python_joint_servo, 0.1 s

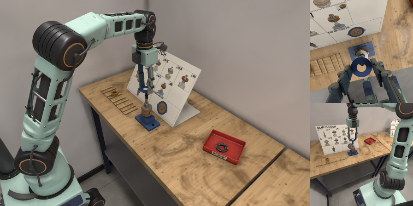R joints 29 21 51 87 -17 80 -157, 499 83 210, 0 0 -100, 2 -100 0, 50. Torso joints 278. Base. Camera 63 -564 722, 47 63 -61, 80 -60 0
arm.servo_j([0.503, 0.369, 0.896, 1.522, -0.288, 1.390, -2.747])
arm.gripper.move(0.050)
torso.move(0.278)
base.move(0.000, 0.000, 0.000)

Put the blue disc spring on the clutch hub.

arm.servo_j([0.507, 0.371, 0.893, 1.546, -0.292, 1.364, -2.746])
arm.gripper.move(0.041)
base.move(0.000, 0.000, -0.001)
